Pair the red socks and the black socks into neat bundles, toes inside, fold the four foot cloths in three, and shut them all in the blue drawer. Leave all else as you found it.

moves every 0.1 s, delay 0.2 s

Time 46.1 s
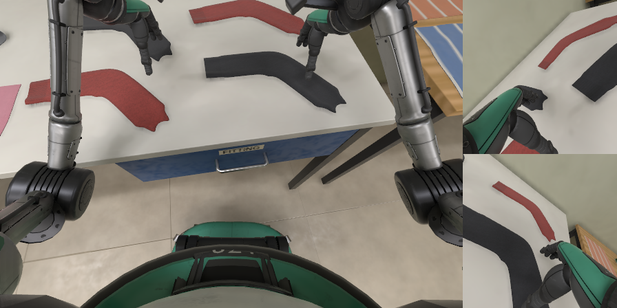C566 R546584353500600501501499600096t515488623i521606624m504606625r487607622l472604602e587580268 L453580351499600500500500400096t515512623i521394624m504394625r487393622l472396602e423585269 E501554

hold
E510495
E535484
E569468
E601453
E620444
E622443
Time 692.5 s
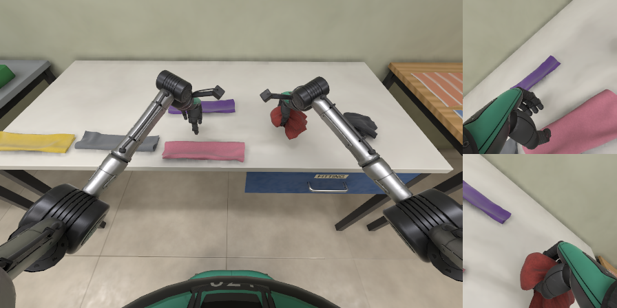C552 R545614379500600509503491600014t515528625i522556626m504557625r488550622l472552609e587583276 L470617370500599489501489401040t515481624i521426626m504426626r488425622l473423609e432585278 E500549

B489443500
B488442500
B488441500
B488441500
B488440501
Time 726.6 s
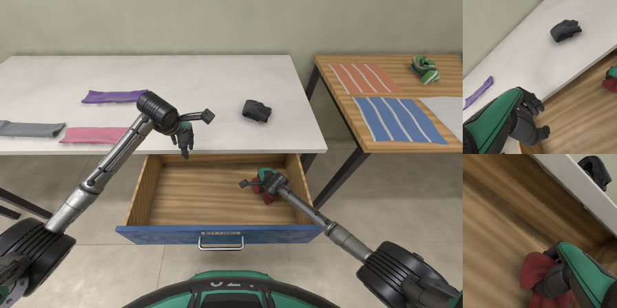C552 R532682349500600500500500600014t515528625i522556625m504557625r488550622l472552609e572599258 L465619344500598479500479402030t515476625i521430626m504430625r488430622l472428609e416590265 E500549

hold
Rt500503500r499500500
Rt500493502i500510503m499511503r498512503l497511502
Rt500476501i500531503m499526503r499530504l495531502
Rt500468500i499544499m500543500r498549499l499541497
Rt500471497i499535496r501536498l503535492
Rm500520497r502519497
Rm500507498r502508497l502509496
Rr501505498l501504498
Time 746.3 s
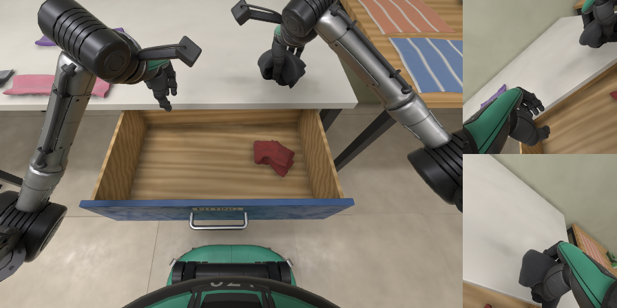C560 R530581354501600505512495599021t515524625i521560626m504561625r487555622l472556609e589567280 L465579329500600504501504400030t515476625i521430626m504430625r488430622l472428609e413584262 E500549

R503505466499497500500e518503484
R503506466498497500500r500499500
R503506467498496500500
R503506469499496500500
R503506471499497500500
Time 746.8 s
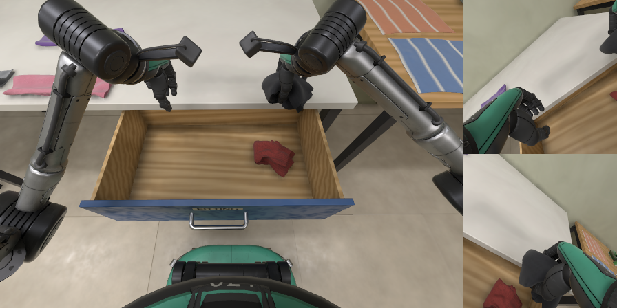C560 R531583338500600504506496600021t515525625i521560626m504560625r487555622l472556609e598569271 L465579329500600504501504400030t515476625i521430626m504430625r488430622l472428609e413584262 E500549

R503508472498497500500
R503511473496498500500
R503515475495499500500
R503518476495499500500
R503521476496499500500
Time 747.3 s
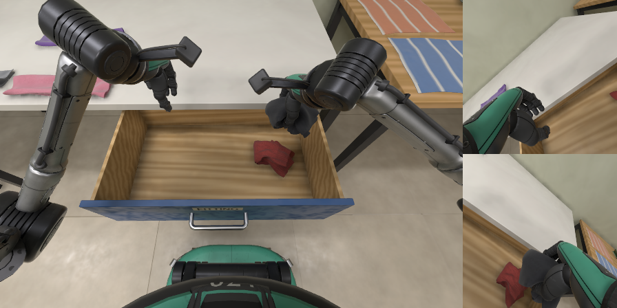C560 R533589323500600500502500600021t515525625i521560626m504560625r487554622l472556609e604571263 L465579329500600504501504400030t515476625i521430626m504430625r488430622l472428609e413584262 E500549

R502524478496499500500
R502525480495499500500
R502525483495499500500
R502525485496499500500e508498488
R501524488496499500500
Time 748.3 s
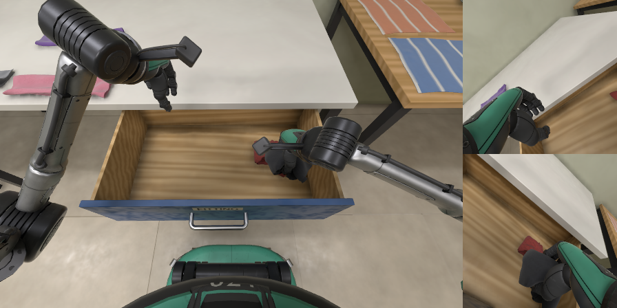C560 R535614306500599486499514599021t515525625i521560626m504560625r487554622l472556609e611572250 L465579329500600504501504400030t515476625i521430626m504430625r488430622l472428609e413584262 E500549

R501519495498500500500
R501519496498500500500
R500517497497500500500
R500516498
R500515499498500500500
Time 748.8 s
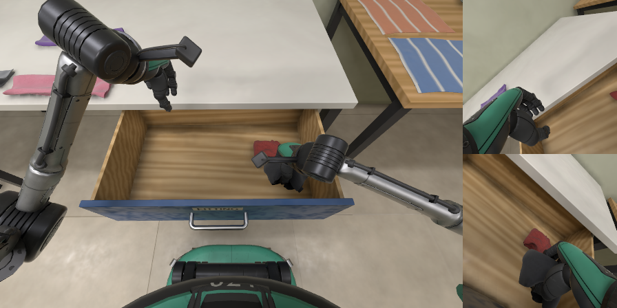C560 R535625304500598480499520598021t515525625i521560626m504560625r487554622l472556609e610574247 L465579329500600504501504400030t515476625i521430626m504430625r488430622l472428609e413584262 E500549

R500513499
R500507499
hold
hold
hold
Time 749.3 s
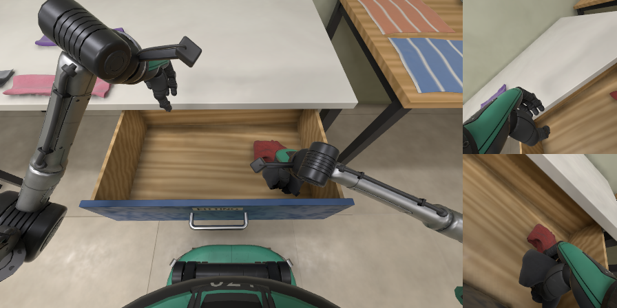C560 R535629304500598479499521598021t515525625i521560626m504560625r487554622l472556609e610575246 L465579329500600504501504400030t515476625i521430626m504430625r488430622l472428609e413584262 E500549

hold
R500502499
R500505497
R499509496
R499511496
R499512496
R500513496
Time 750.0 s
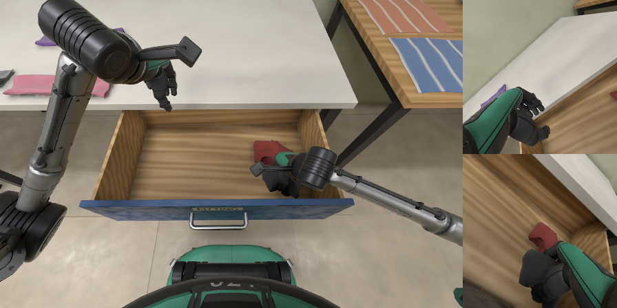C560 R535633302500598479499521598021t515525625i521560626m504560625r487554622l472556609e609576245 L465579329499600504501504400030t515476625i521430626m504430625r488430622l472428609e413584262 E500549

R499513497
R499513498
R500513499
R500512499
R499510499
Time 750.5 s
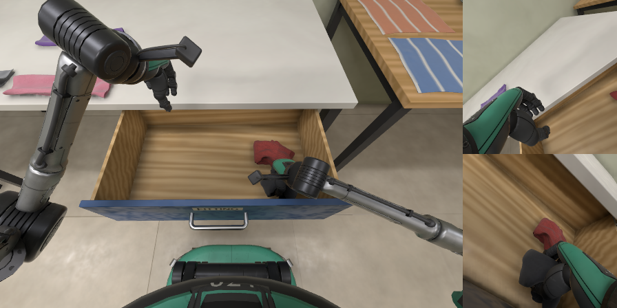C560 R535640301500598479499521598021t515525625i521560626m504560625r487554622l472556609e608578243 L465579329500600504501504400030t515476625i521430626m504430625r488430622l472428609e413584262 E500549

R499507499
R499504500
R500501500
hold
hold
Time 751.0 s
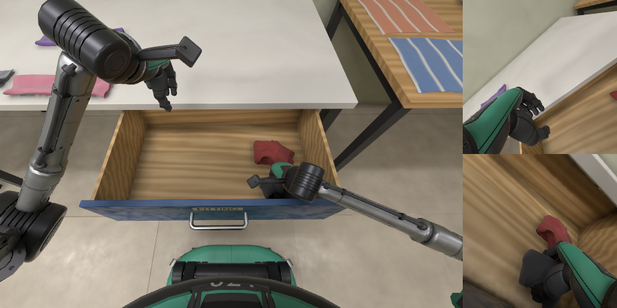C560 R534643301500598479499521598021t515525625i521560626m504560625r487554622l472556609e608579242 L465579329500600504501504400030t515476625i521430626m504430625r488430622l472428609e413584262 E500549

hold
Rt500494501i500509502m500510502r499511503l498511502
Rt500477502i500529503m500526503r499529504l496527502
Rt501471500i500538499m500538500r500542501l499538496
Rt501474497i499531496r502532498l501529494
Rt500485497m500515498l502516494
Rm500512498r501510497l502509495
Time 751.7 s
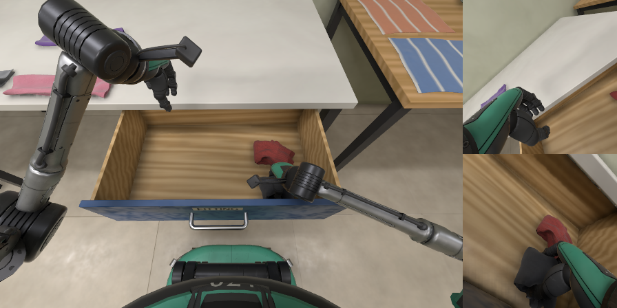C560 R534643301500598479499521598078t515500626i521593627m504591627r486590626l470589609e608579242 L465579329500600504501504400030t515476625i521430626m504430625r488430622l472428609e413584262 E500549

Rm500510498l501506497
Rm500509498l500506497
Rm500506499
hold
Rm500502500
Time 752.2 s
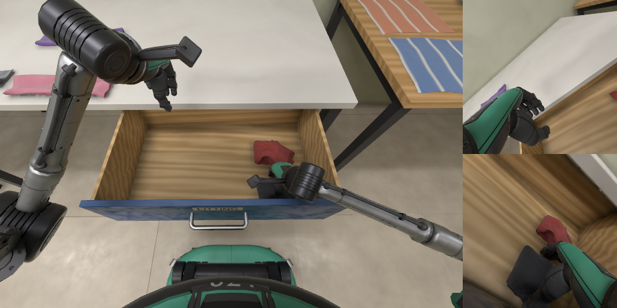C560 R534643301500598479499521598096t515489623i521604625m504607624r488604622l472603603e608579242 L465579329500600504501504400030t515476625i521430626m504430625r488430622l472428609e413584262 E500549

R500499501m500501500
Rm500500501
Rm500498501
R500499500m500496501
hold
R500499500
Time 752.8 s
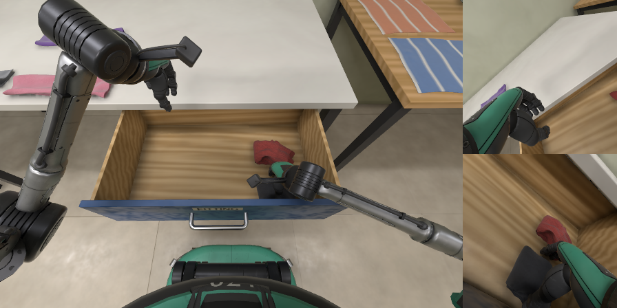C560 R534643301500598479499521598096t515489623i521604625m504607625r488605622l472603603e608579243 L465579329500600504501504400030t515476625i521430626m504430625r488430622l472428609e413584262 E500549

Rm500499500
R500499501
hold
R500498500
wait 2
R500499501
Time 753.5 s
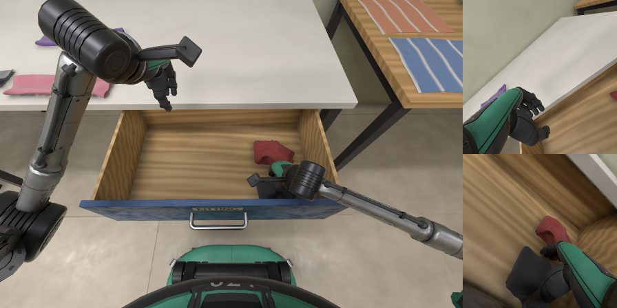C560 R534642301500598479499521598096t515489623i521604625m504605625r488605622l472603603e608579243 L465579329500600504501504400030t515476625i521430626m504430625r488430622l472428609e413584262 E500549

hold
hold
R500499500
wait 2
R500499500
hold
R500499501
R500499501
hold
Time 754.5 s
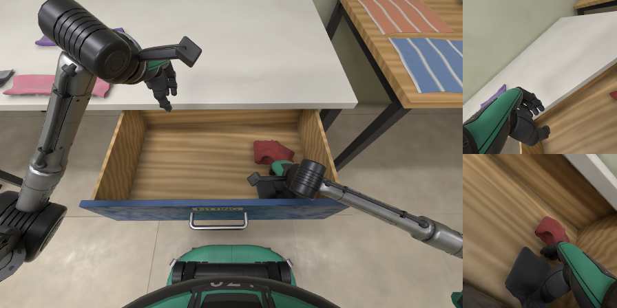C560 R534641302500598479499521598096t515489623i521604625m504605625r488605622l472603603e608579243 L465579329500600504501504400030t515476625i521430626m504430625r488430622l472428609e413584262 E500549

R500499500
R500498500e502497503
hold
hold
hold
R500495500
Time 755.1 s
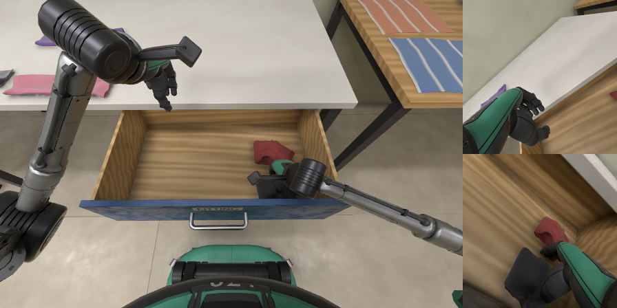C560 R535641302500598479499521598096t515489623i521604625m504605625r488605622l472603603e608578244 L465579329500600504501504400030t515476625i521430626m504430625r488430622l472428609e413584262 E500549

R500488500
R500483501
R501480501
R500478502
R500476503
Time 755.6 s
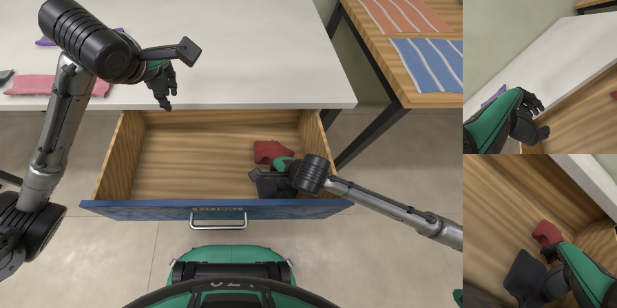C560 R535633302500598479499521598096t515489623i521604625m504605625r488605622l472603603e609577245 L465579329500600504501504400030t515476625i521430626m504430625r488430622l472428609e413584262 E500549

R500475505501500500500
R499475506502500500500
R497475508503500500500
R496475511504500500500
R495477513503500500500
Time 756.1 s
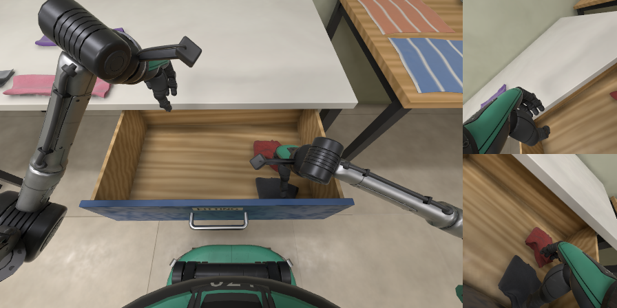C560 R534622305500598482499518598096t515489623i521604625m504605625r488605622l472603603e610575248 L465579329499600504501504400030t515476625i521430626m504430625r488430622l472428609e413584262 E500549

R495478514503500500500
R495480514503500500500
R495483514503500500500e495498513
R496486513502500500500
R497489510
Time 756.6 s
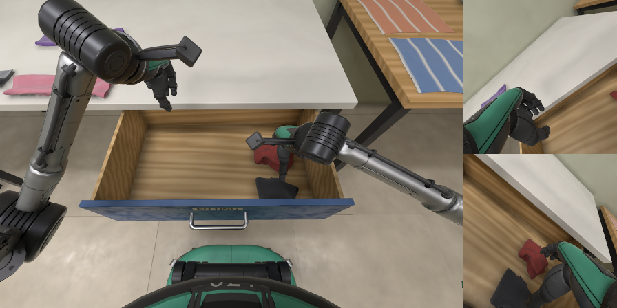C560 R532611312500599488500512599096t515489623i521604625m504605625r488605622l472603603e607575254 L465579329499600504501504400030t515476625i521430626m504430625r488430622l472428609e413584262 E500549

R498494505501500500500
hold
hold
hold
R500499500 L500500500
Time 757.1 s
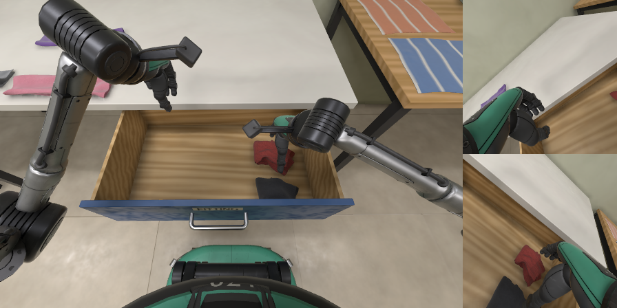C560 R531608315500599489499511599096t515489623i521604625m504605625r488605622l472603603e605575256 L465579329499600504501504400030t515476625i521430626m504430625r488430622l472428609e413584262 E500549

R500496500e498501497 L500501500
R500492500e496500495 Le498495494
R500489500e495496493 Le498491491
R500488499e495493493 Le497489488
R500485500e495490493 Le497487486
R500484500e495487492 L500502500e497485485
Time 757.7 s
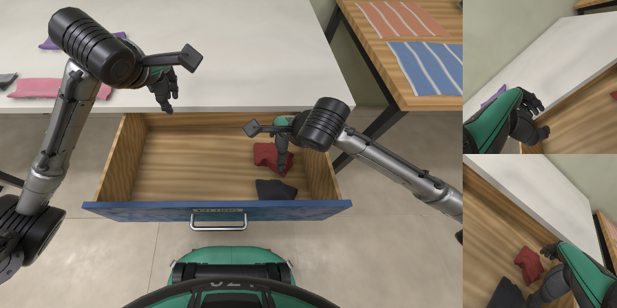C559 R531608317500599490499510599096t515489623i521604625m504605625r488605622l472603603e603578256 L465583331500600504501504400030t515476625i521430626m504430625r488430622l472428609e413585261 E500549

R500481500e495484492 Le497482484
R500480499e495483492 Le497481484
R500479499e495483492 Le497480484
R500479500e495482492 Le498480485
R500479501e494481493 L500500500e498479486
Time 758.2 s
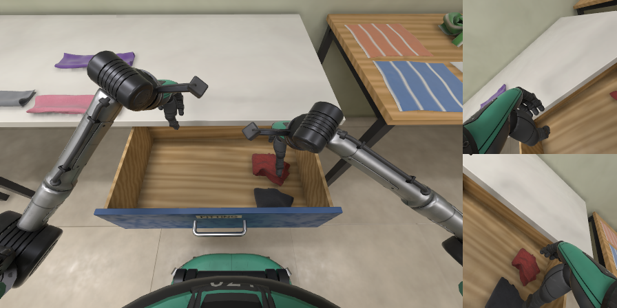C557 R531610322500599489499511599096t515489623i521604625m504605625r488605622l472603603e600580257 L465594335499600504501504400030t515476625i521430626m504430625r488430622l472428609e411587258 E500549

R500479500e495481493 Le499479486
R500479500e495481493 Le499479487
R499480500e495483493 Le500480488
R499483499e495485494 L500500500e500483490
R500485500e496487494 L500499500e500485492
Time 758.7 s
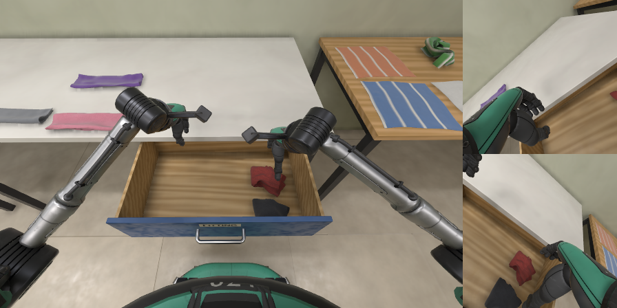C554 R531612327500599489500511599096t515489623i521604625m504605625r488605622l472603603e597584258 L465608340500600503500503400030t515476625i521430626m504430625r488430622l472428609e411589256 E500549

R500487500e495490495 Le500487493
R500488500e495492495 L500499500e500489495
R500491500e496495496 Le500492496
R500495500e496499496
Re496502497 L500499500
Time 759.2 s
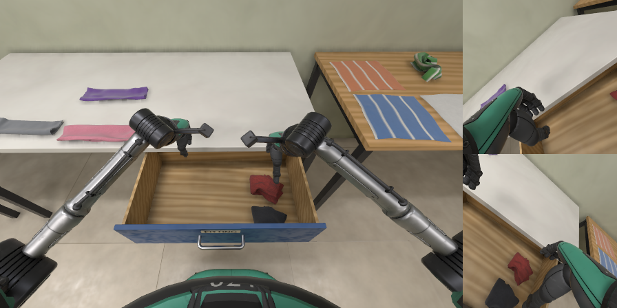C552 R531613330500599489500511599096t515489623i521604625m504605625r488605622l472603603e595588259 L465616343500600504500504400030t515476625i521430626m504430625r488430622l472428609e411591256 E500549

hold
hold
hold
hold
B501502500
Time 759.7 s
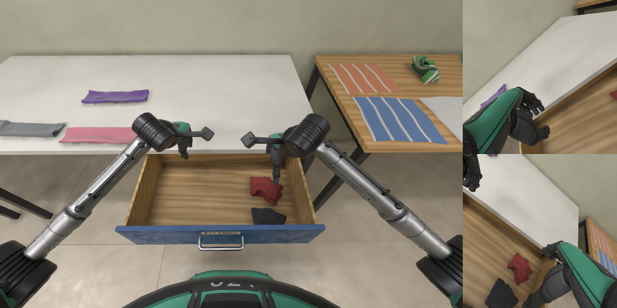C552 R531614330500599489500511599096t515489623i521604625m504605625r488605622l472603603e594589258 L465617343500600504500504400030t515476625i521430626m504430625r488430622l472428609e411592256 E500549

B501507500
B502512500
B502517500
B503522501
B504527501
B505532500
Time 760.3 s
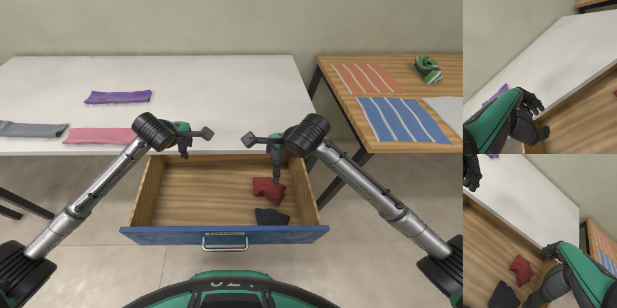C552 R530614330500599489500511599096t515489623i521604625m504605625r488605622l472603603e592589258 L465617343499600504500504400030t515476625i521430626m504430625r488430622l472428609e409592256 E500549

B505537500
B505541501
B506545501
B507549501
B508553501
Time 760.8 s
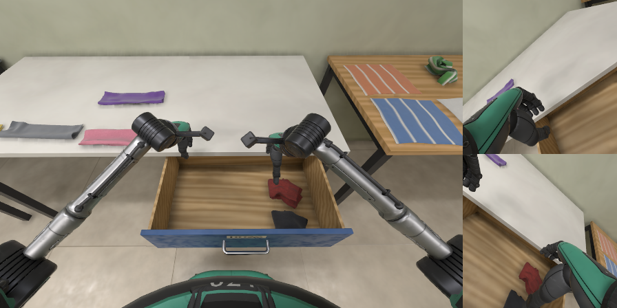C552 R530614330500599489500511599096t515489623i521604625m504605625r488605622l472603603e591589259 L465617343499600504500504400030t515476625i521430626m504430625r488430622l472428609e408592256 E500549

B508557501
B508560501
B509563501
B509565501
B509567501
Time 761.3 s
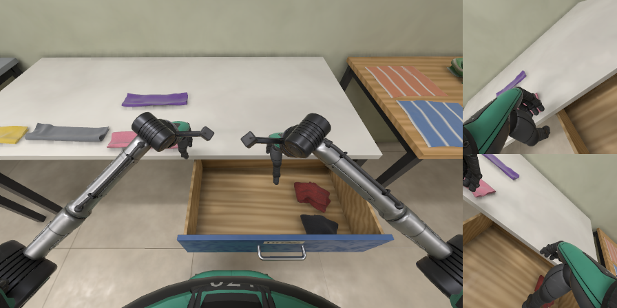C552 R531614330500599489500511599096t515489623i521604625m504605625r488605622l472603603e590589259 L465617343500600504500504400030t515476625i521430626m504430625r488430622l472428609e407592256 E500549

B510568501
B510570501
B510571501
B510572501
B510572501
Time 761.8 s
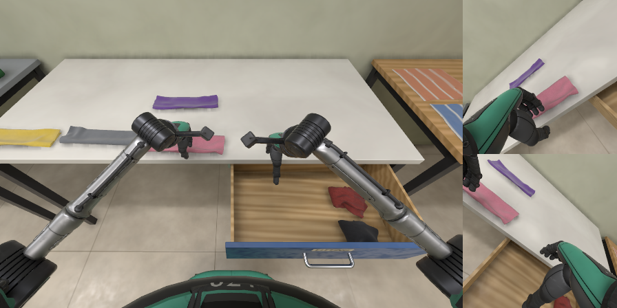C552 R530614330500599489500511599096t515489623i521604625m504605625r488605622l472603603e590589259 L465617343500600504500504400030t515476625i521430626m504430625r488430622l472428609e407592256 E500549

B510572501
B510571501
B510570501
B510569501
B509567501
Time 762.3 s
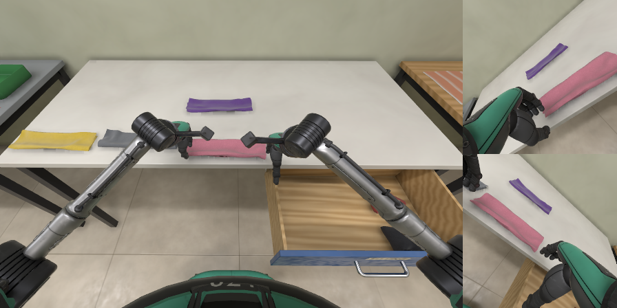C552 R531614330500599489500511599096t515489623i521604625m504605625r488605622l472603603e594589258 L465617343500600504500504400030t515476625i521430626m504430625r488430622l472428609e411592256 E500549

B509565501
B509563501
B509560501
B508556501
B507553501
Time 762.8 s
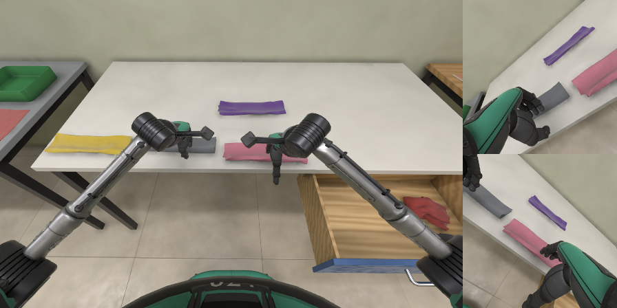C552 R531614330500599489500511599096t515489623i521604625m504605625r488605622l472603603e594589258 L465617343500600504500504400030t515476625i521430626m504430625r488430622l472428609e411592256 E500549

B507550501
B506546501
B506541501
B505536500
B505532500
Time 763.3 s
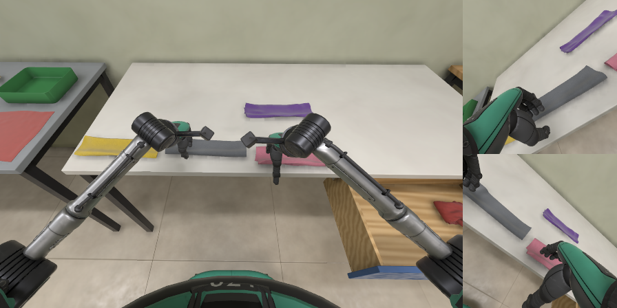C552 R531614330500599489500511599096t515489623i521604625m504605625r488605622l472603603e594589258 L465617343500600504500504400030t515476625i521430626m504430625r488430622l472428609e412592256 E500549

B504527500
B503522501
B502517501
B501513500
B501507500
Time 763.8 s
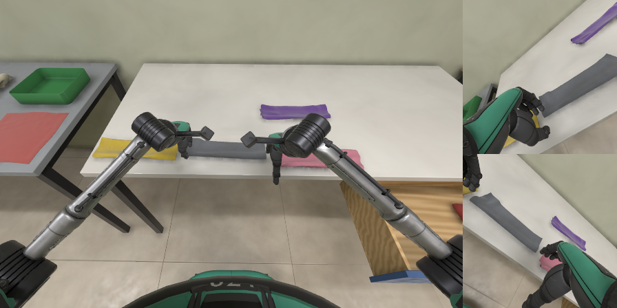C552 R531614330500599489500511599096t515489623i521604625m504605625r488605622l472603603e594589258 L465617343500600504500504400030t515476625i521430626m504430625r488430622l472428609e411592256 E500549

hold
hold
hold
hold
hold
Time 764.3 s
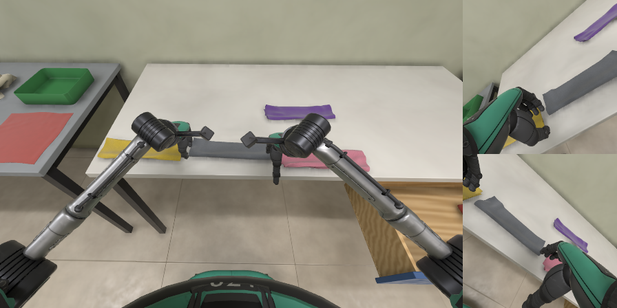C552 R530614330500599489500511599096t515489623i521604625m504605625r488605622l472603603e594589258 L465617343500600504500504400030t515476625i521430626m504430625r488430622l472428609e411592256 E500549

R499501503i500496501m500498500r500498500l500498501 L499501501t500501500i500499500m500499500r500499500l500499500
R500503506t500506501i500490501m500492500r500493500l500494503 L500502503499500500500t500505500i500495500m500495500r500495500l500495500
R500504509t500510501i500487500m500488500r500488500l501492504 L501503505
R499504510t500511501i500490500m500488500r500489500l500496502 L500504506498500500500
R499505512t500511500i500490500m500488500r500489500l500497502 L499505507498500500500
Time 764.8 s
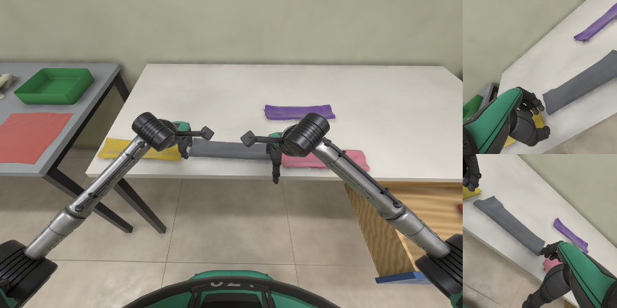C552 R530615332500599489500511599085t515495625i521593626m504597625r488597622l472598606e593589259 L465618345500600503501503400038t515480625i521426626m504427625r488426622l472424609e411592257 E500549

R499506513t500510500i500488500m500488500r500488500l500493503 L499504507498500500500
R499506514t500510500i500489500m500488500r500488500l500489502 L500505508498500500500
R498506515t500510500i501495500m500489500r500489500l500489501 L500505508498500500500
R499507516t500510500i501495500m500495500r500495500l500489500 L500506509498501500500
R499508516t500499500i500498500m500499500r500497500l500495500 L500506509498501500500
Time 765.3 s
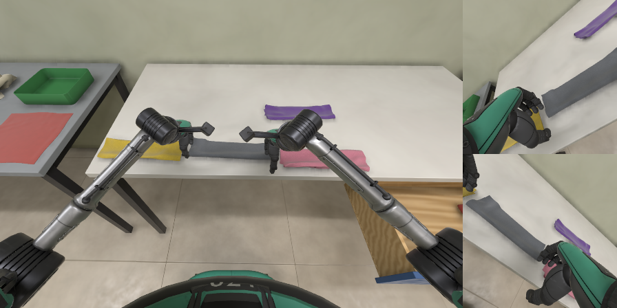C552 R530618338500599489500511599054t515510625i521578626m504579625r488580622l472586609e590589263 L465620348500600499501499400040t515481625i521425626m504426625r488425622l472423609e414592260 E500549

R498507516t501508499i500492499m500497499l500496500 L499506509497500499500
R498507516t500501500i500499500m500499500 L499506509
R499507516i500499500 L499506509498500500500
R499507516t500501500i500502500 L500506508498500500500
R499507515501501500500 L500505508498500500500
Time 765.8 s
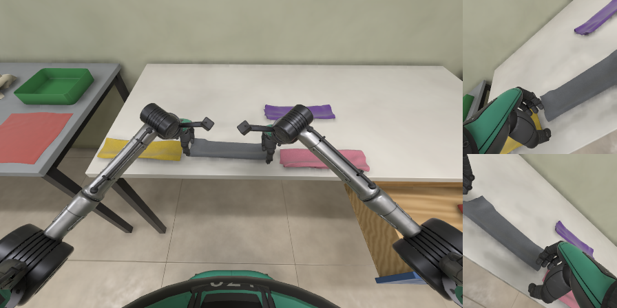C552 R529622347500599489500511599041t515518625i521573625m504574625r488575622l472577609e586589266 L465624353500600495500495400040t515481625i521425626m504426625r488425622l472423609e416591264 E500549

R499506513 L500504508498500500500
R499505512 L500504507498501500500
R500505511 L500504506
R499504509 L499504505499500500500
R499503507 L500503503
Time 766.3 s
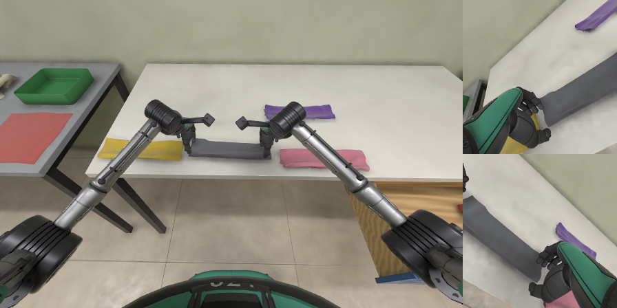C552 R529626355500599489500511599041t515519624i521574625m504575625r488575622l472577609e582589270 L464627357500600491499491400040t515481625i521425626m504426625r488425622l472423609e419590267 E500549

L500501502499500500500
R500500501
hold
hold
hold
